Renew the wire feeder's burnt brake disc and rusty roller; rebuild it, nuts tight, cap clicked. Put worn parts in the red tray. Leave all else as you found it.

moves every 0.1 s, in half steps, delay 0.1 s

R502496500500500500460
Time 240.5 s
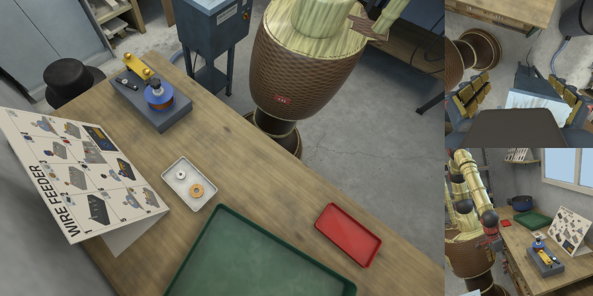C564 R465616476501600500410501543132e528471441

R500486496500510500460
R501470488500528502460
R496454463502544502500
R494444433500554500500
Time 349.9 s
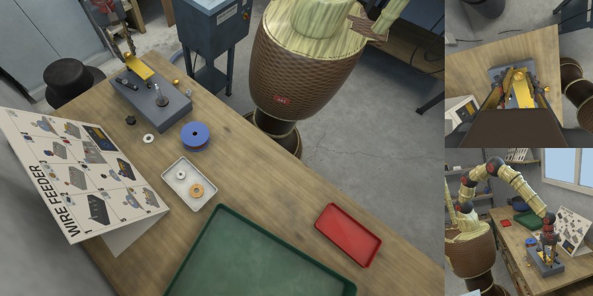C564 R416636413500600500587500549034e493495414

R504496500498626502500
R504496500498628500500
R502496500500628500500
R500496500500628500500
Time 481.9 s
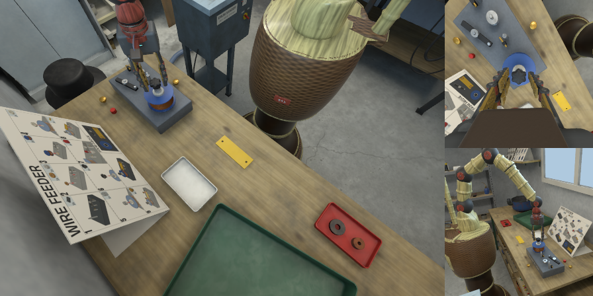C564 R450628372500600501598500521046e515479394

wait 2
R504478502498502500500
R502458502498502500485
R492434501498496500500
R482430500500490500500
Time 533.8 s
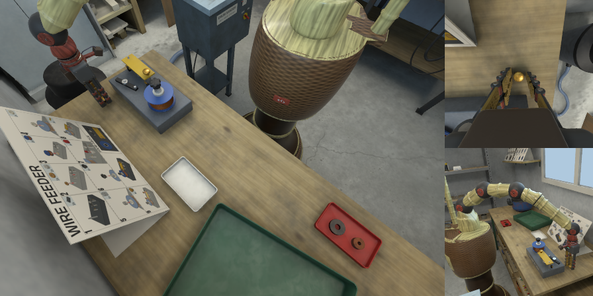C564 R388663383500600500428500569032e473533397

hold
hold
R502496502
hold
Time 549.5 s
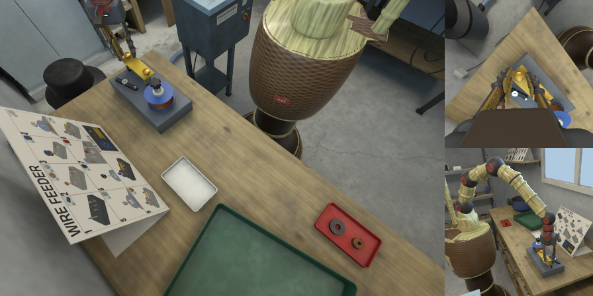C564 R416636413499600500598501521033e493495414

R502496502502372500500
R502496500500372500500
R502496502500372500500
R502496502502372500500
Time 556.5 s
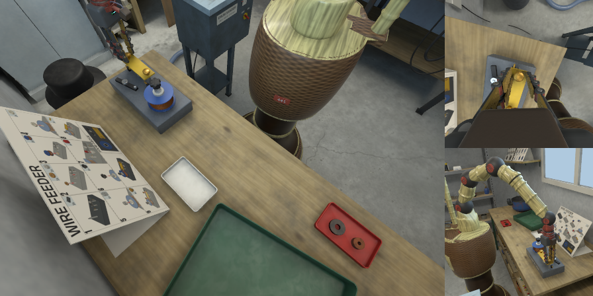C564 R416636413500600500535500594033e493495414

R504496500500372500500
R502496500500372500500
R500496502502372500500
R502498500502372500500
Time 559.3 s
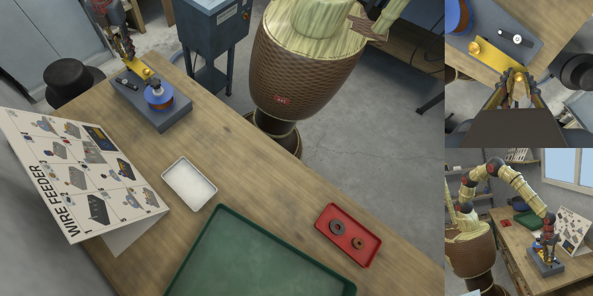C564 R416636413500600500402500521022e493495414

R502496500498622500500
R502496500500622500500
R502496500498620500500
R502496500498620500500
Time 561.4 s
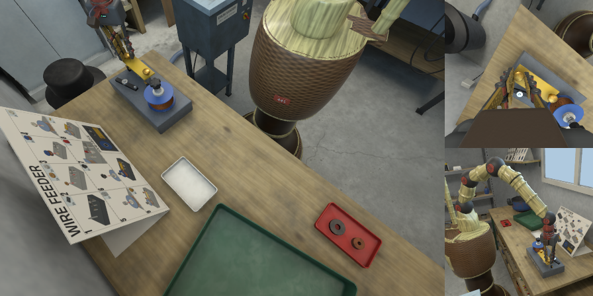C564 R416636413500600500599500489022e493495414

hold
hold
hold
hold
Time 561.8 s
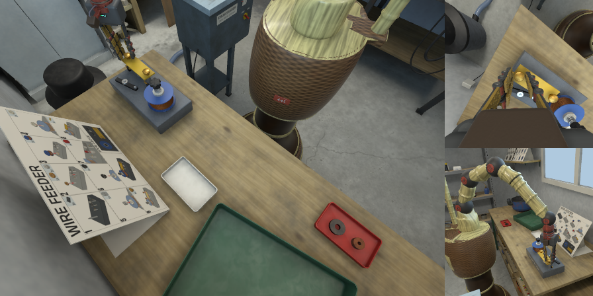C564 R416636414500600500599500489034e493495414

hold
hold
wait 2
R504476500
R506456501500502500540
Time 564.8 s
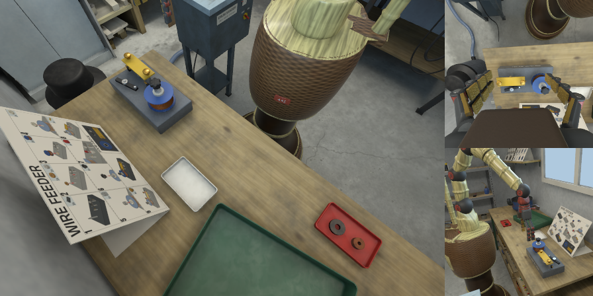C564 R451599414500600499572500431120e533464415

done
